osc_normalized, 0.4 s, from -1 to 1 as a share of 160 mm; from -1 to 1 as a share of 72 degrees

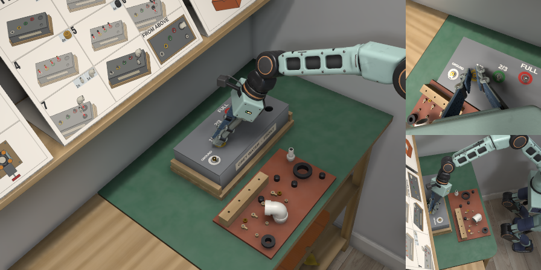R 659 291 920, 25 47 -85, 88 -47 0, 15. Base. Camera -160 704 1871, 64 -28 -71, -49 -87 -10

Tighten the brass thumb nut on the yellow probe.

[0.000, 0.000, 0.000, 0.000, 0.000, 0.000, 1.00, 0.000, 0.000, 0.000]
